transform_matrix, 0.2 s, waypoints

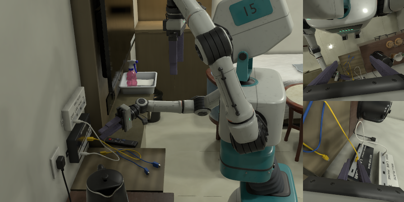R 668 -87 121, 50 84 -19, -5 25 97, 27. L 304 28 509, 0 0 -100, 0 100 0, 128. Base. Camera 108 1191 909, 22 -88 -42, -97 -23 -4
right matrix: -0.864 -0.050 0.500 0.668 0.474 0.250 0.844 -0.087 -0.167 0.967 -0.193 0.121; gripper: 0.027
left matrix: -1.000 -0.001 -0.001 0.304 -0.001 1.000 -0.001 0.028 0.001 -0.001 -1.000 0.509; gripper: 0.128
base: 0.000 0.000 0.000

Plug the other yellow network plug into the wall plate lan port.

right matrix: -0.876 -0.122 0.466 0.665 0.344 0.521 0.781 -0.096 -0.338 0.845 -0.415 0.116
left matrix: -1.000 -0.001 0.000 0.304 -0.001 1.000 -0.001 0.029 0.000 -0.001 -1.000 0.509
